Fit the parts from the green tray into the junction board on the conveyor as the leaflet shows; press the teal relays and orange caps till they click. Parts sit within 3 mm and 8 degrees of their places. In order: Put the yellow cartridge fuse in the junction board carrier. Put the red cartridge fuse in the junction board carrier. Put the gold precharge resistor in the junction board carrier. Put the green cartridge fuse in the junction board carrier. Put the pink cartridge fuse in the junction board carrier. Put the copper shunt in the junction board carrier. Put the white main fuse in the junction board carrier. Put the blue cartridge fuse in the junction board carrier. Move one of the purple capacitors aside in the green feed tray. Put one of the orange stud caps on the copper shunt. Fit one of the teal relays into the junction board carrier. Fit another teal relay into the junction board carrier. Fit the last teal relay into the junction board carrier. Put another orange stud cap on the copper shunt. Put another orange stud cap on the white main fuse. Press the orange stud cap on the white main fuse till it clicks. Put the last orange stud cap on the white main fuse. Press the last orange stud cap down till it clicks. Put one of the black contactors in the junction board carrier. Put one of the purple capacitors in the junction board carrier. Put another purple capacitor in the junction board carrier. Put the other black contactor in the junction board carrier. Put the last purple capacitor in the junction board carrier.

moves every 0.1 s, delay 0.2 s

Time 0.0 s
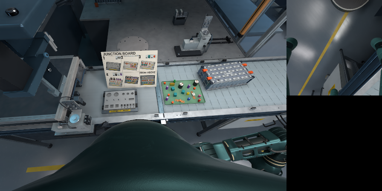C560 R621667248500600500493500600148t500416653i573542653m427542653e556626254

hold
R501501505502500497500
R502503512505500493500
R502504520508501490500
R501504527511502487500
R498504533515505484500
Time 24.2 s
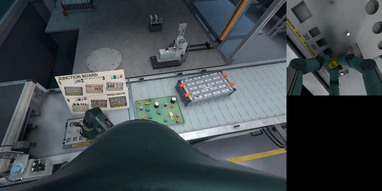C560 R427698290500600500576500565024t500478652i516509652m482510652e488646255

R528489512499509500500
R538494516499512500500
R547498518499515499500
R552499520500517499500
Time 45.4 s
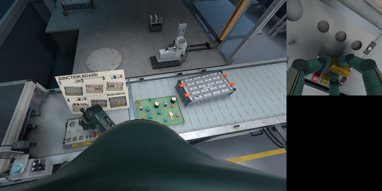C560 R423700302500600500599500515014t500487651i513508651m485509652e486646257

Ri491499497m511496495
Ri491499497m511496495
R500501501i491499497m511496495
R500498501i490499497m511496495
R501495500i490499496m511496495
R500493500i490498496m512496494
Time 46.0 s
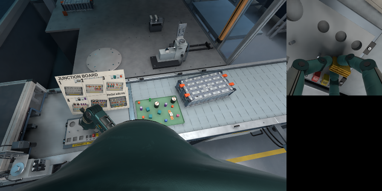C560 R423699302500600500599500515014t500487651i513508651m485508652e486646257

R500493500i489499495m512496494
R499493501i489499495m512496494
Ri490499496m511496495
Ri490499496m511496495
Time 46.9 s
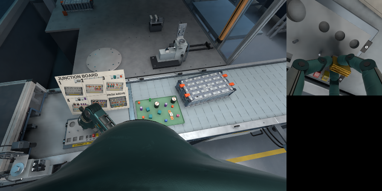C560 R423696302500600499599500515014t500486651i514508652m486508652e486646258

R500505500i489499495m511497495
R500505500t499500500i491499496m510497496
R500503500i493499498m508498497
R501501499i493499497m509498496
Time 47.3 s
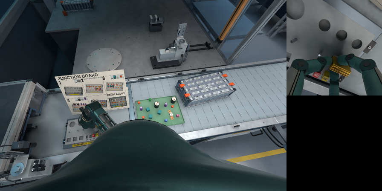C560 R423699301503600494599498516014t500486651i514508651m486508652e484645260

R501501499i493499497m510497495
R500503500i492499497m510497496
R500504500i492499497m510497496
R500503500i492498496m509498496
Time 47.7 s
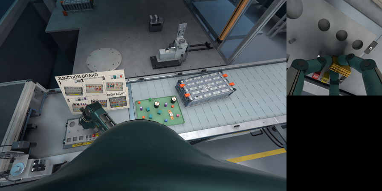C560 R423700301502600494599499516015t500486651i514508652m486508651e484645260

Rt500503499i494497497m505497498
Rt500504498i493496497m507496497
hold
Rm509495496
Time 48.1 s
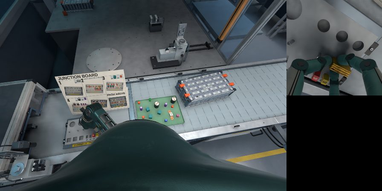C560 R423700301502600494599499516014t500486651i514508651m486508652e484645260

Rt500501499i496498498m504497498
Rt500499500i500500499m500500501
R500501500500499500500i501501500m499501500
Rt500498500i502501500m499501499
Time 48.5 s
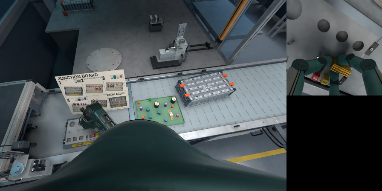C560 R423700301502600494599498516014t500487651i514508652m486508652e484645260

Rt500497500i502501500m498501499
R500500501t500497501i503502501m498501500
R501495501t500497500i505503501m497502500
R501488501500501500500t500498500m498501500
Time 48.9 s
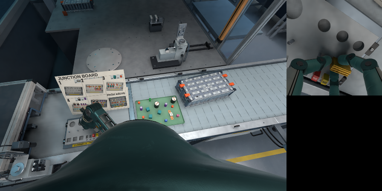C560 R423700301503600494598498517019t500484651i515509651m483510652e484645260

R506484504t500497500i502501500
R515484509500501500500t500496501i500500501
R525487515500501500500
R533493520500501500500i500500501
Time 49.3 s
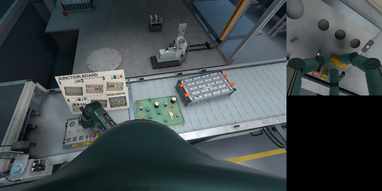C560 R425695303502600495599499516026t500481651i519511652m481511652e486645260

R540498524501502500500t500499501
R545500527
R547500529501501500500
R549500531501502500500
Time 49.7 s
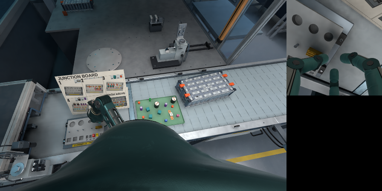C560 R440693312501600495599499514027t500478652i519511653m481511652e490646261

R550500531501502499500
R551500532501502499500
R551500531501502500500
R551500531501502500500
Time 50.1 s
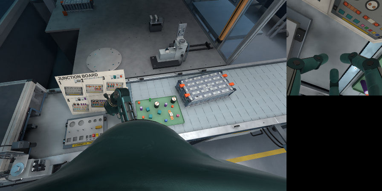C560 R462693325501600496599500512028t500478653i519511653m481511652e495645267

R550500530501502499500
R549500530501502499500
R546500529
R542500526501501500500
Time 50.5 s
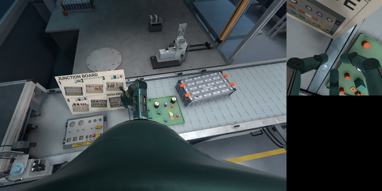C560 R487693340500600498600500508028t500478653i519511653m481511652e501641277

R537499523
R533499520501502499500
R528499517
R523500514501501500500
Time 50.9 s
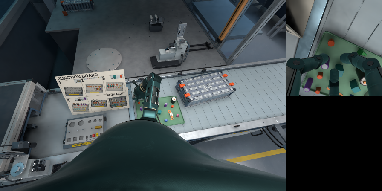C560 R502693349499600499600501507028t500478653i519511653m481511652e508636287

R518500511
R514500508
R509500506
R504499503
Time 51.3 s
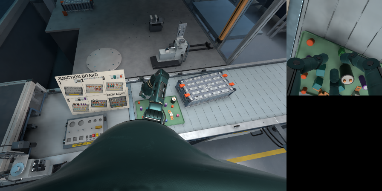C560 R512693355499600499600501505028t500478653i519511653m481511652e513632292

hold
hold
hold
R499509500501502500500
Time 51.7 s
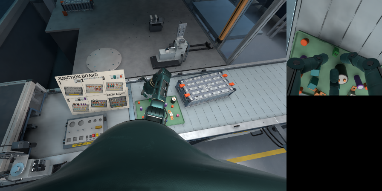C560 R513692356500600500600500505028t500478653i519511653m481511652e513631293

R499518500501504500500
R500522499
R501521499
R501518500
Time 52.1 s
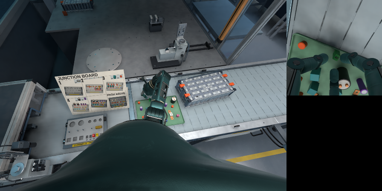C560 R513699356500600500600500502028t500478653i519511653m481511652e513631293

R500512500
R500506500
hold
hold
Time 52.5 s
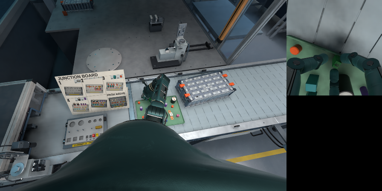C560 R513704356500600500600500502028t500478653i519511653m481511652e514630294

hold
Rt500506500i495497500m504498501
Rt500510500m509495501
Rt500505500i495497500
Rt500505500m503499500
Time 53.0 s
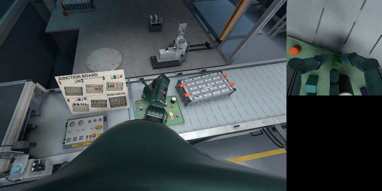C560 R513704356500600501600500502020t500483653i516509653m484509653e514630294

Rt500502499i494497497m504498497
Rt500505497i490494494m508496494
Rt500506496i487493493m511494493
hold
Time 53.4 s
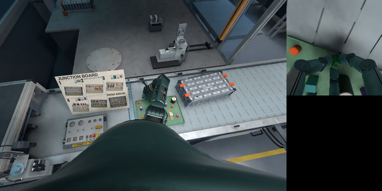C560 R513704356500600501600500502014t500488651i515509653m486508653e514630294

hold
hold
R500495500t500502499
R500487501
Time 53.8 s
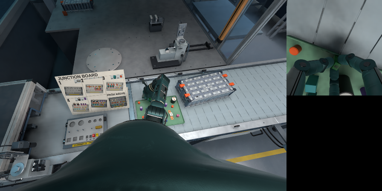C560 R513704356500600500600500502012t500491650i514508652m486508652e514630294

R498478499
R494471496
R484473489m511494494
R472480481499499500500
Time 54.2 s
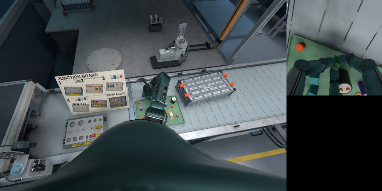C560 R511694355500600501600500502012t500491650i514508652m486508652e512632291

R460488472499498500500
R453495467500498500500
R449500464500498500500
R448501463499498500500
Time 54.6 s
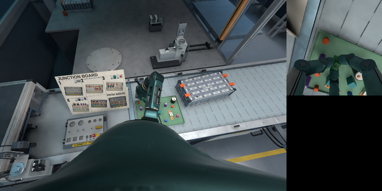C560 R494690342500600501600500504012t500491650i514508652m486508652e505640280

R448501463499498500500
R448500464500498501500
R448500464500497501500
R448501464
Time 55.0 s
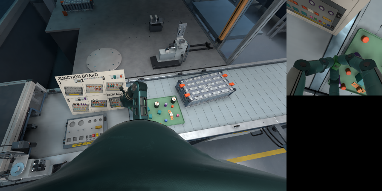C560 R473690328501600501600499507012t500491650i514508652m486508652e498645265

R448501463499498501500
R448500464499498501500
R448500465500498501500m511494494
R448500464500498501500i488494494m511494494
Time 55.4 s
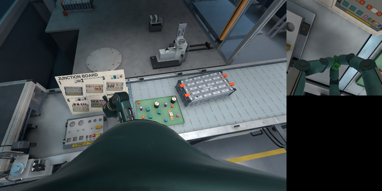C560 R451690313501600500599499510012t500491650i514508652m486508652e494647256

R451500466500498501500i488494494m511494494
R455500469500498501500i488494494m511494494
R459501472500498501500i488494494m511494494
R464501476500498501500i488494494m511494494
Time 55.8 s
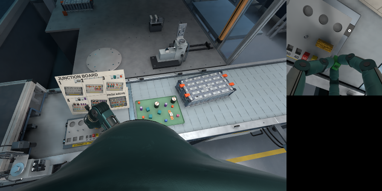C560 R430690298501600500599499513012t500491650i514508652m486508652e491647253

R471504480i488494494m511494494
R477509484499499501500i488494494m511494494
R485512490i488494494m511494494
R492513495i488494494m511494494
